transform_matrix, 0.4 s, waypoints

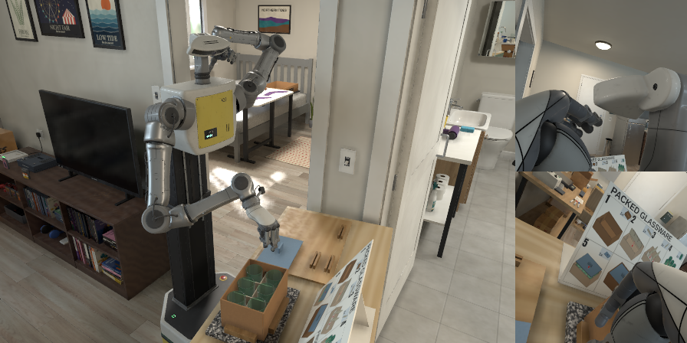R 576 -222 147, 12 -7 -99, 98 -16 13, 8, tips 16 33 134, 16 68 135, 7 47 80, -11 43 71. L 52 92 679, 36 -80 -48, -88 -11 -47, 104, tips 9 10 133, 25 -112 135, 6 -113 135, -11 -113 131. Camera 1196 -1059 904, -57 71 -41, 78 63 0
right matrix: 0.163 0.980 0.116 0.576 0.985 -0.155 -0.072 -0.222 -0.053 0.126 -0.991 0.147; gripper: 0.008; thumb: 0.016 0.033 0.134; index: 0.016 0.068 0.135; middle: 0.007 0.047 0.080; ring: -0.011 0.043 0.071
left matrix: -0.319 -0.876 0.362 0.052 -0.593 -0.113 -0.797 0.092 0.739 -0.469 -0.484 0.679; gripper: 0.104; thumb: 0.009 0.010 0.133; index: 0.025 -0.112 0.135; middle: 0.006 -0.113 0.135; ring: -0.011 -0.113 0.131

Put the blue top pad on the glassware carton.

right matrix: -0.162 0.960 0.228 0.540 0.933 0.224 -0.281 -0.111 -0.321 0.167 -0.932 0.104; index: 0.017 0.068 0.135
left matrix: -0.319 -0.876 0.361 0.052 -0.594 -0.112 -0.797 0.093 0.739 -0.469 -0.484 0.679
